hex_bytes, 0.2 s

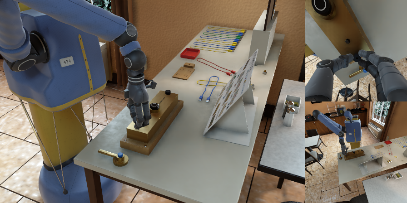R -68 696 989, -1 100 0, 49 0 -87, 13, tips 0 -19 176, 15 16 178, -15 17 177. Base. Camera 816, -1 52 85, 100 1 0

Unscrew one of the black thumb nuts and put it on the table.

80081F758800805984FF4800800800800800800800800800800800800
